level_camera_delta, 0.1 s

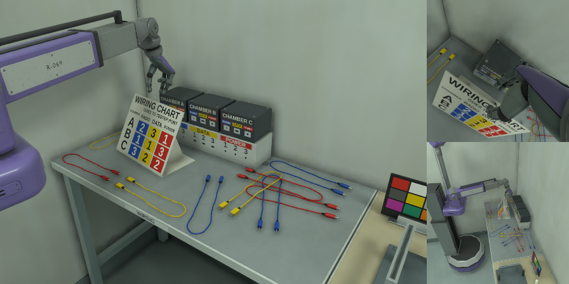R -220 413 1234, -26 93 -26, 65 37 67, 43, tips 15 18 122, 23 75 123, 6 75 123, -9 31 78, -18 32 70. Base. Camera 1423, -1 46 89, 100 2 0

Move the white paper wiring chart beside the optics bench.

R501505499499500500494t501504499i500494500m500495499r500500498l500500500
